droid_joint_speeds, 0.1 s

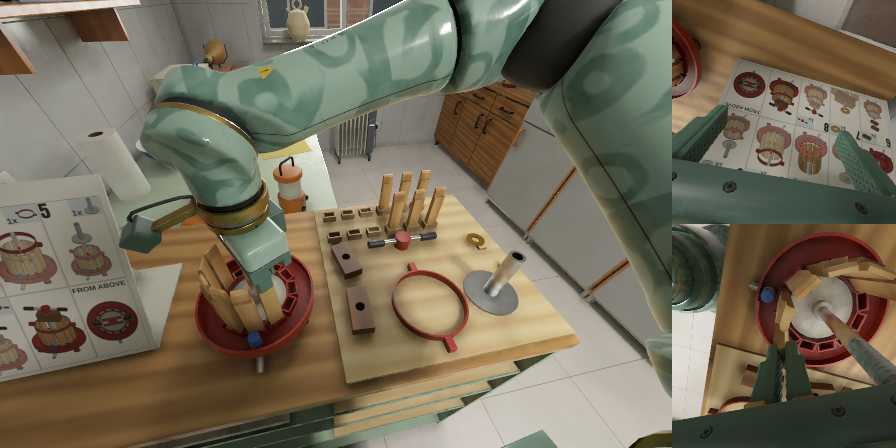R joints 129 8 -104 106 -91 88 -51, 387 25 1026, 1 1 -100, 90 45 2, 6. L joints 153 76 -109 121 159 -131 94, 382 356 1142, 17 0 -99, 0 100 0, 110. Torso joints 277. Base. Head -16 43. Camera 171 -22 1317, 70 -20 -69, -27 -96 0

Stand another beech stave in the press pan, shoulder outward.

[-0.04, 0.00, -0.02, 0.04, -0.04, -0.05, 0.06, 1.00, 0.00, 0.00, 0.00, 0.00, 0.00, 0.00, 0.00, 0.00, 0.000, 0.000, 0.000, 0.00, 0.00, 0.00]
